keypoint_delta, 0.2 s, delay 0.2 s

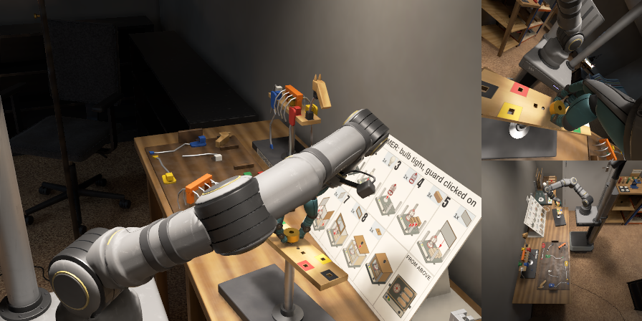R 91 554 840, -5 100 0, -100 -5 -8, 18, tips 11 26 104, 24 56 105, 3 55 104. Base. Camera 761, 0 44 90, 100 0 0

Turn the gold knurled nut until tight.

R499499499483500485517502514t506523490i495488496m501491497 B500500500
